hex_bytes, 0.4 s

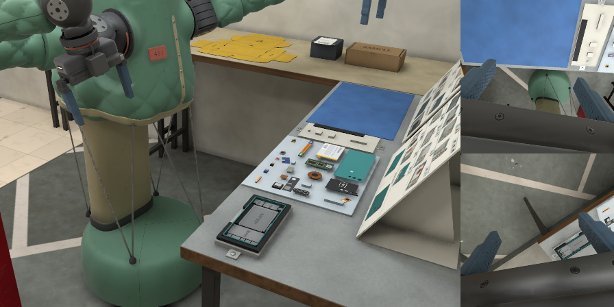R -241 365 894, 21 97 11, 69 -23 69, 110. L 433 283 1445, 0 100 0, -60 0 -80, 110. Camera 600, 2 46 89, 100 -3 0

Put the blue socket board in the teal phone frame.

7978C79137E48507090008007FF800800800800000
